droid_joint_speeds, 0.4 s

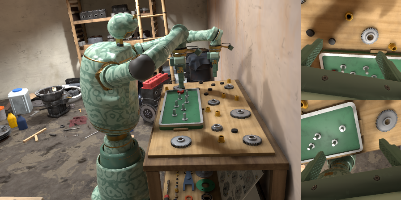R joints 126 50 -88 116 -112 126 -156, 426 -211 248, 0 0 -100, 0 -100 0, 110. L joints 114 19 -94 66 140 -117 76, 610 129 183, -1 0 -100, -17 -99 0, 110. Torso joints 244. Base. Camera 471 -1356 617, -16 92 -36, 99 13 -11

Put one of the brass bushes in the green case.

[0.00, 0.00, 0.00, 0.00, 0.00, 0.00, 0.00, 0.00, -0.18, -0.17, 0.05, -0.43, -0.19, 0.06, -0.34, 0.00, 0.000, 0.000, 0.000, 0.000]
